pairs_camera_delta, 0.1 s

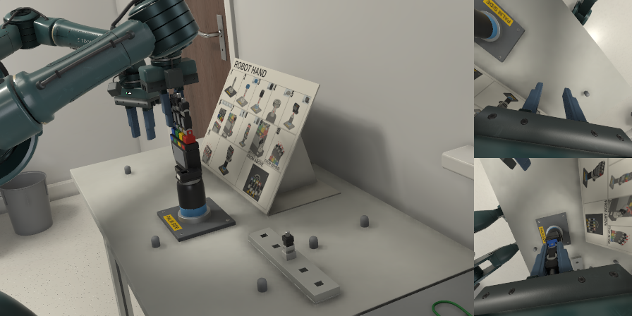R -130 -82 1216, 11 93 36, 90 -25 36, 16. L -226 -60 1388, 10 93 35, -81 -13 57, 40. Base. Camera 567, -10 -93 -36

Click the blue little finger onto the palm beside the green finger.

R: position x=-3 y=-3 z=-3 rotation rx=-0.2 ry=-0.2 rz=+0.1 grip=-8 | L: position x=-1 y=-1 z=-1 rotation rx=+0.1 ry=+0.0 rz=-0.1 | base forward=+0 left=+0 turn_left=+0.0
